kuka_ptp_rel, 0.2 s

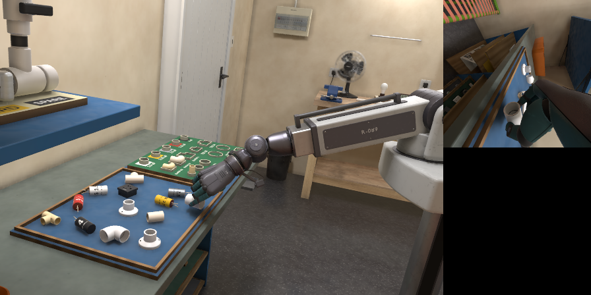R joints -4 71 36 38 -26 -101, 691 85 851, 58 -28 -77, 44 90 0, 12, tips 15 24 122, 15 70 122, 7 33 81, -8 29 73, -16 31 64. Torso joints 678. Base. Camera 622 1097 1337, 1 -95 -30, -99 -5 11

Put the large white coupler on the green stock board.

PTP_REL {A1 1.91, A2 4.35, A3 -2.9, A4 -5.28, A5 -6.41, A6 8.26}
GRIP(0.0)
SET_middle({middle_x 0.1, middle_y -0.1, middle_z -2.3})
SET_ring({ring_x 0.1, ring_y -0.6, ring_z -2.0})
SET_little({little_x 0.6, little_y -0.6, little_z -2.6})
